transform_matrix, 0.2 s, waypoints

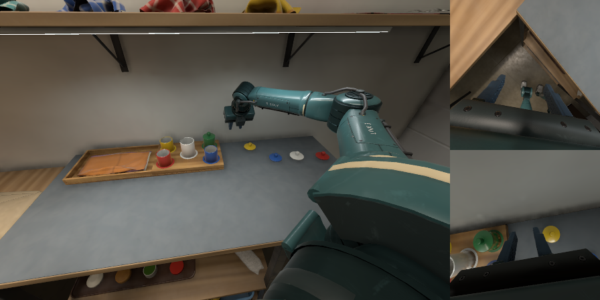R 569 -544 123, 45 -29 -84, -52 -85 1, 34. L 417 239 139, 14 0 -99, 0 -100 0, 80. Base. Head -42 36. Camera 94 -58 485, 60 -54 -59, -67 -74 0
right matrix: 0.720 -0.524 0.454 0.569 -0.436 -0.851 -0.292 -0.544 0.539 0.012 -0.842 0.123; gripper: 0.034
left matrix: 0.990 0.004 0.141 0.417 0.004 -1.000 0.000 0.239 0.141 0.000 -0.990 0.139; gripper: 0.080
base: 0.000 0.000 0.000
head: -0.732 0.627

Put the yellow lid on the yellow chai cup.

right matrix: 0.719 -0.529 0.452 0.535 -0.439 -0.849 -0.294 -0.591 0.539 0.013 -0.842 0.086
left matrix: 0.989 0.004 0.148 0.417 0.004 -1.000 0.001 0.239 0.148 0.000 -0.989 0.139
head: -0.725 0.627
